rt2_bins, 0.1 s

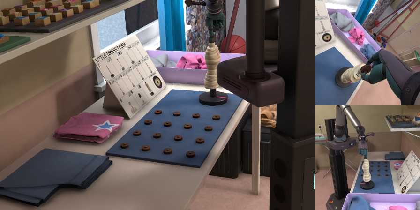R 580 -52 300, 0 0 -100, 87 -50 0, 17, tips 15 24 125, 15 67 125, 7 45 73, -10 41 65, -22 40 58. Base. Camera -1131 863 783, 87 -33 -37, -38 -92 -7

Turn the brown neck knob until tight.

0 128 128 128 128 128 128 196 128 128 128 128 128 128 128 128 128 128 128 128 128 128 128 128 128 128
